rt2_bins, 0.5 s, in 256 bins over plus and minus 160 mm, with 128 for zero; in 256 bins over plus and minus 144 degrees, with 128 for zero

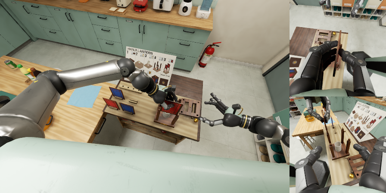R 400 -285 305, 42 83 -37, 90 -44 2, 85, tips 0 -52 145, 23 100 131, 0 50 147, -23 100 131. L 420 -111 317, -1 -70 -71, -99 11 -9, 0, tips 0 9 144, 23 -7 146, 0 -7 146, -23 -7 146. Base. Head 6 58. Camera 122 4 850, 52 5 -85, 10 -100 0

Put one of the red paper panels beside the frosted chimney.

0 128 128 128 128 128 128 83 128 128 128 128 128 128 128 128 128 128 128 128 128 128 124 128 128 128 255 128 128 128 128 127 129 128 128 128 128 128 128 128 128 128 128 128
